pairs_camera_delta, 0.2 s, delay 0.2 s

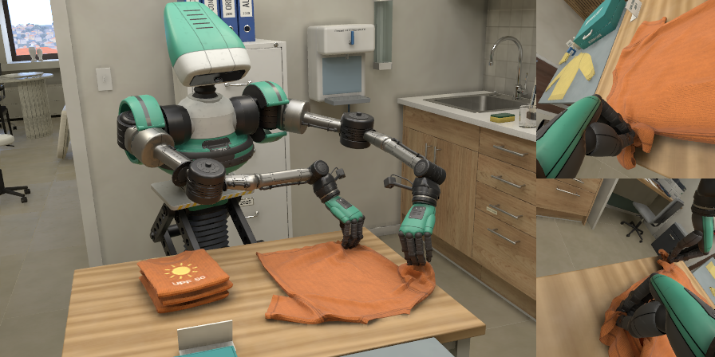R 234 180 1562, 5 96 28, 77 14 -62, 0, tips 15 38 125, 21 52 126, 4 51 126, -13 47 122, -28 49 109. L 352 200 1356, 11 96 25, 58 -27 77, 0, tips 14 -44 124, 20 -50 126, 4 -45 124, -12 -46 122, -27 -49 109. Base. Camera 641, -4 -96 -28

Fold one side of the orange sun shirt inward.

R: position x=-1 y=-5 z=+0 rotation rx=+0.5 ry=-1.1 rz=+0.0 thumb thumb_x=+5 thumb_y=+37 thumb_z=-19 index index_x=-2 index_y=-23 index_z=-10 middle middle_x=+1 middle_y=-10 middle_z=-6 ring ring_x=+0 ring_y=+0 ring_z=+0 little little_x=+0 little_y=+0 little_z=+0 | L: position x=+0 y=+0 z=+0 thumb thumb_x=+5 thumb_y=-33 thumb_z=-18 index index_x=-1 index_y=+20 index_z=-9 middle middle_x=+1 middle_y=+8 middle_z=-4 little little_x=+0 little_y=+0 little_z=+0
